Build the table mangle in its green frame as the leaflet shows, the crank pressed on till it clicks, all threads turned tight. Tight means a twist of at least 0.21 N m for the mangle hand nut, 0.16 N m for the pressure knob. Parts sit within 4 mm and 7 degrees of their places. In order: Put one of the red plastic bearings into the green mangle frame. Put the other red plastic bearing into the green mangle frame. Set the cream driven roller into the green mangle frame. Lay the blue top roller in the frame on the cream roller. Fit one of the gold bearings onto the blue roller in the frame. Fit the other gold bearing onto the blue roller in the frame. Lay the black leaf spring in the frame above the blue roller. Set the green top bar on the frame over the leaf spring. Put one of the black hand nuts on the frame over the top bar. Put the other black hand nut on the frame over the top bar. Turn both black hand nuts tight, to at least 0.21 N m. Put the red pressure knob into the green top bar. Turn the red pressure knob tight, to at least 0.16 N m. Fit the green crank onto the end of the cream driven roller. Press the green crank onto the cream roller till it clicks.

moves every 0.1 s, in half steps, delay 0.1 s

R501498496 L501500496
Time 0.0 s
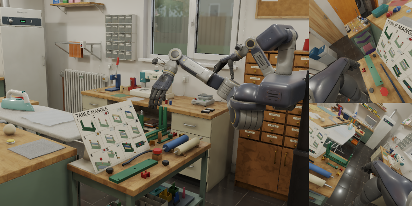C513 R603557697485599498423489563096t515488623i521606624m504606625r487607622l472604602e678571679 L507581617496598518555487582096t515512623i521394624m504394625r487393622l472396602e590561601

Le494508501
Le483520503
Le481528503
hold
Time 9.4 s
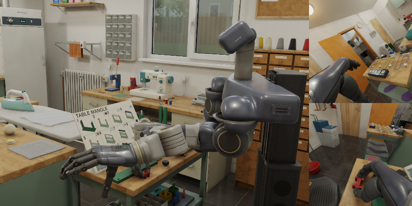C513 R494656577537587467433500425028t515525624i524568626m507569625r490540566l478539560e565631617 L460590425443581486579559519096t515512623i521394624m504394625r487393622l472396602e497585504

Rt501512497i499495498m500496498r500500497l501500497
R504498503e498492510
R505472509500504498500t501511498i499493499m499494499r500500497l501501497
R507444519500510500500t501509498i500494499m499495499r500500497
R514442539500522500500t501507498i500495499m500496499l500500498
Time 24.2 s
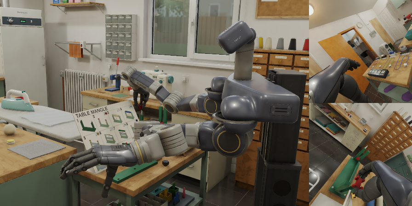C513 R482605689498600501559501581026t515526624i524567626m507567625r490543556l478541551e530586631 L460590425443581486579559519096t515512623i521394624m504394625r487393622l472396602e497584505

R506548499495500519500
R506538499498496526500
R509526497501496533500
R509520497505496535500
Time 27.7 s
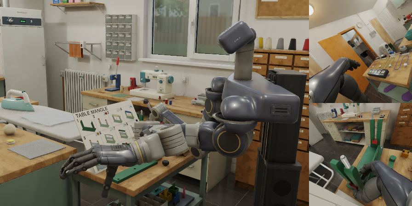C513 R487640687434573517544520588036t515521625i524572625m506572625r490540562l478539556e563636609 L460590425443581486579559519096t515512623i521394624m504394625r487393622l472396602e497584505

R532454475r500500502
R519472485
R507490495
hold
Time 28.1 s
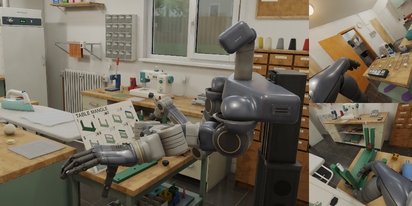C513 R493631682433573517544520588036t515521625i524572625m506572625r490540566l479539559e564636609 L460590425443581486579559519096t515512623i521394624m504394625r487393622l472396602e497584505

R502498498
R507496495t500497500i500504500m500503500
R531496483509490495500t500490500i500511500m500510500
R559498471518480489500
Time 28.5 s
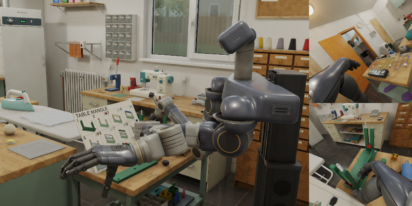C513 R494631681434573517543519588039t515520625i524574626m506574625r490540566l479539559e564636609 L460590425443581486579559519096t515512623i521394624m504394625r487393622l472396602e497584505

R573498463522474487500
R575498463524472488500e546530428
R575498463524472488500
R575498463525474486500
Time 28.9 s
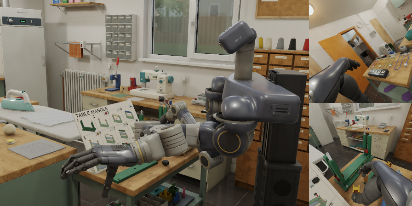C513 R510631674438576517526499597056t515511625i524583625m506582625r490540566l479539559e573643596 L460590425443581486579559519096t515512623i521394624m504394625r487393622l472396602e497584505

R573500463525474486500
R570500464523474485500
R568502468523474485500
R565504472525472486500
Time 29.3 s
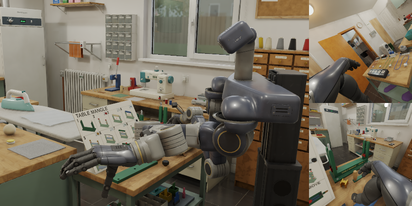C513 R526631667442579519506480598056t515511625i524583625m506582625r490540566l479539559e576647577 L460590425443581486579559519096t515512623i521394624m504394625r487393622l472396602e497584505

R561506473525472486500
R556508476523472485500
R552510480523472485500
R549512483523472485500
